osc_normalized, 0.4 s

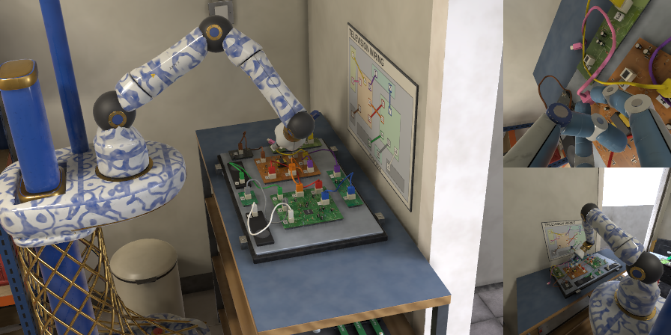R 534 69 101, 1 82 -58, -1 -58 -82, 21, tips 0 28 102, 7 9 147, -15 3 146. Base. Camera 107 -1742 1053, 15 86 -49, 98 -21 -6

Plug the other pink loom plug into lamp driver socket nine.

[0.028, -0.002, -0.005, -0.003, -0.050, 0.028, 0.92, 0.000, 0.000, 0.000, 0.000, 0.000, 0.000, 0.000, 0.000, 0.000, 0.000, 0.000, 0.000]
